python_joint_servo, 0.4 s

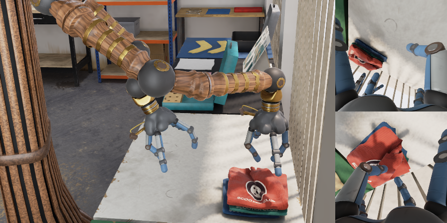R joints 50 61 -86 67 61 -85 26, 758 -429 146, -4 -3 -100, 99 -13 -4, 34, tips 0 -27 179, 146 0 157, 0 26 178, -146 0 157. L joints -9 45 -89 94 17 -90 74, 466 -305 144, 44 -14 -88, -79 41 -46, 119, tips 0 69 179, 146 0 157, 0 -70 178, -146 0 158. Torso joints 540. Base. Camera 196 -1727 911, 15 91 -39, 98 -18 -3
right.servo_j([0.865, 1.065, -1.496, 1.175, 1.058, -1.489, 0.450])
right.gripper.move(0.034)
right.move_thumb(0.000, -0.027, 0.179)
right.move_index(0.146, 0.000, 0.157)
right.move_middle(0.000, 0.026, 0.178)
right.move_ring(-0.146, 0.000, 0.157)
left.servo_j([-0.156, 0.781, -1.552, 1.639, 0.297, -1.566, 1.292])
left.gripper.move(0.119)
left.move_thumb(0.000, 0.069, 0.179)
left.move_index(0.146, 0.000, 0.157)
left.move_middle(0.000, -0.070, 0.178)
left.move_ring(-0.146, 0.000, 0.158)
torso.move(0.540)
base.move(0.000, 0.000, 0.000)

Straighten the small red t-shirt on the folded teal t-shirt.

right.servo_j([0.753, 1.088, -1.480, 0.957, 1.127, -1.487, 0.175])
right.move_thumb(0.000, -0.028, 0.178)
right.move_index(0.146, 0.000, 0.158)
right.move_middle(0.000, 0.027, 0.179)
left.gripper.move(0.120)
left.move_thumb(0.000, 0.070, 0.179)
base.move(0.000, 0.000, 0.001)
